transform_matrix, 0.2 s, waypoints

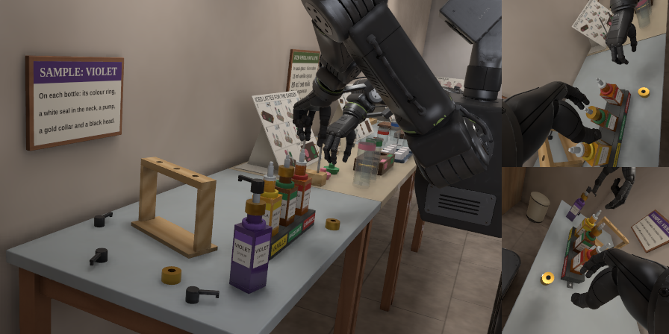R 363 -199 971, 0 0 -100, 41 91 0, 37, tips 13 15 104, 20 64 105, 5 64 105, -9 34 56, -18 33 50. L 369 18 1052, 0 0 -100, -78 62 0, 47, tips 13 -10 105, 20 -69 106, 5 -69 105, -8 -34 55, -18 -33 50. Base. Camera 14 1080 1249, 41 -88 -24, -89 -44 9
right matrix: -0.913 0.409 0.004 0.363 0.409 0.913 0.003 -0.199 -0.002 0.004 -1.000 0.971; gripper: 0.037; thumb: 0.013 0.015 0.104; index: 0.020 0.064 0.105; middle: 0.005 0.064 0.105; ring: -0.009 0.034 0.056; little: -0.018 0.033 0.050
left matrix: -0.620 -0.785 -0.005 0.369 -0.785 0.620 0.002 0.018 0.002 0.005 -1.000 1.052; gripper: 0.047; thumb: 0.013 -0.010 0.105; index: 0.020 -0.069 0.106; middle: 0.005 -0.069 0.105; ring: -0.008 -0.034 0.055; little: -0.018 -0.033 0.050
base: 0.000 0.000 0.000

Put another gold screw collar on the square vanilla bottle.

right matrix: -0.913 0.409 0.004 0.364 0.409 0.913 0.001 -0.198 -0.003 0.003 -1.000 0.971
left matrix: -0.608 -0.794 -0.006 0.391 -0.794 0.608 0.002 0.072 0.002 0.006 -1.000 1.045; gripper: 0.046; index: 0.020 -0.068 0.106; little: -0.018 -0.032 0.050
